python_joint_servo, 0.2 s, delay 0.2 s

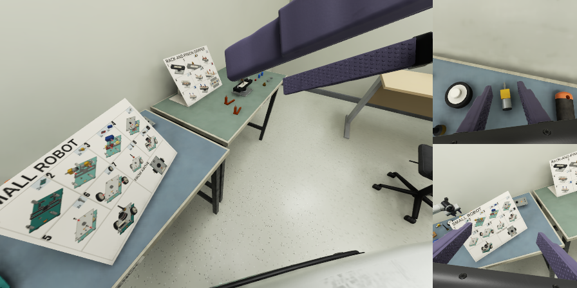R joints 100 67 -29 142 -68 79 72, 301 -115 1308, 60 62 -50, 48 -78 -40, 128. L joints 95 77 -118 67 -121 52 76, 477 765 922, 25 58 -77, 92 -40 0, 50. Torso joints 401. Base. Camera 149 -16 1371, 68 -14 -72, -20 -98 0
right.servo_j([1.753, 1.161, -0.511, 2.486, -1.192, 1.381, 1.259])
right.gripper.move(0.128)
left.servo_j([1.656, 1.339, -2.051, 1.175, -2.112, 0.914, 1.321])
left.gripper.move(0.050)
torso.move(0.401)
base.move(0.000, 0.000, 0.000)

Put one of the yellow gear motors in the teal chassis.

left.servo_j([1.630, 1.323, -2.077, 1.141, -2.097, 0.859, 1.337])
